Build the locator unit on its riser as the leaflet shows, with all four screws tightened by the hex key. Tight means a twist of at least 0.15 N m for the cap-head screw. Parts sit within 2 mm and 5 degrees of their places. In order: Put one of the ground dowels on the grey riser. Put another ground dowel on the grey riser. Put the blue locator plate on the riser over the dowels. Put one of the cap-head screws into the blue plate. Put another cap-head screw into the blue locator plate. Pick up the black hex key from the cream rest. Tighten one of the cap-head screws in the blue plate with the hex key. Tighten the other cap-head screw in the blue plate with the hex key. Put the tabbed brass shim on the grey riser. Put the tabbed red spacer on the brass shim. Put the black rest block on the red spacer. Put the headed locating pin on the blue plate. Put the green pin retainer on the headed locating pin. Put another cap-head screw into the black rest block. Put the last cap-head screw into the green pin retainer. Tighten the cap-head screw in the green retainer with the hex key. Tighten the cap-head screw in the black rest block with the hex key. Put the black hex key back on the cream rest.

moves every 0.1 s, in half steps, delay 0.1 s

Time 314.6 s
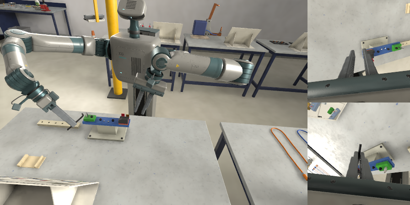C537 R418640383555583498444539573006e339572458 L495624393475597501403475504023e595572407

R432546479449404529500 L608542512498500466500e525510517
R432546479454402529500 L580532509499500477500
R432544479458400529500 L553520507500500485500
R434544479463398529500e516522478
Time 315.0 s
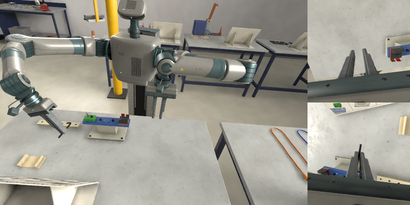C537 R407648379542591499411541519006e339577456 L514632395496600500400496504023e600573411

R431546478466396528500e518518477
R431546478469394529500
R427546477473394529500
R427548477478394529500
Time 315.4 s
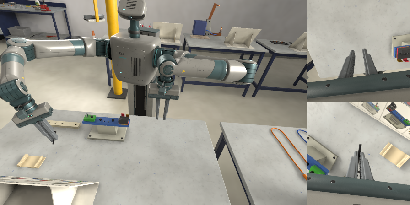C537 R396656375527596500413524457006e342580452 L518633396500600500400500504023e601573411

R422550475482394528500 L501498502
R419556474486392528500
R419564474491398526500
R429572477495410524500 L499498503
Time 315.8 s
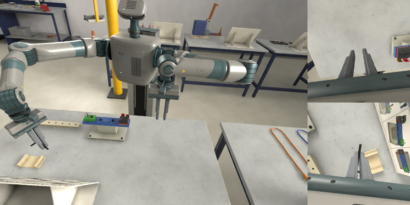C537 R383664370512599500453505412006e344585449 L518633395500600500400500504023e601573411

R447572484497434519500
R470564491498462510500
R488544498
R496524502
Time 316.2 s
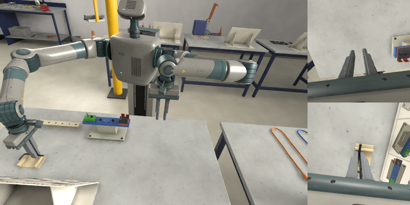C537 R373676367500600500494500400006e347591446 L518633395500600500400500504023e601573411

hold
hold
R499500503500500500516
hold
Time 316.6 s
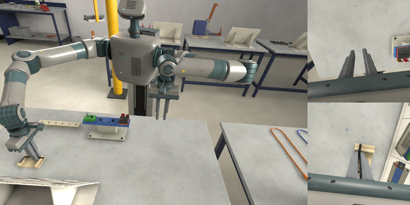C537 R373679367500600500495500400006e347593446 L518633396500600500400500504023e601573411

hold
hold
R501494502
R501476502e508484492
R501450502
